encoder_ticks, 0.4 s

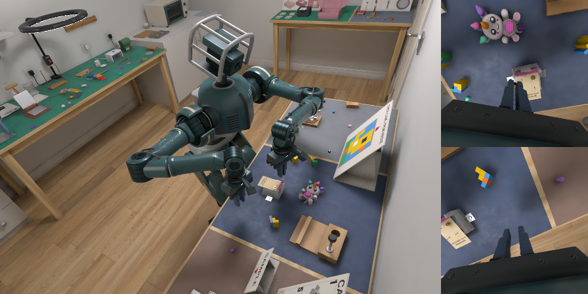R joints 126 70 -117 120 -77 90 -133, 375 -308 86, 1 0 -100, 0 -100 0, 17. L joints 95 -4 -83 79 94 -98 72, 412 -103 85, 0 1 -100, -19 -98 -1, 6. Torso joints 247. Base. Camera 826 -714 859, -60 48 -64, 70 70 -13
3481,2843,719,3410,1176,3076,533,17,3129,2004,1108,2943,3113,930,2868,6,247,0,0,2048

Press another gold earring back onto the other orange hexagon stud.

3480,2844,719,3410,1177,3075,532,17,3123,1964,1101,2895,3097,942,2851,0,247,0,0,2048
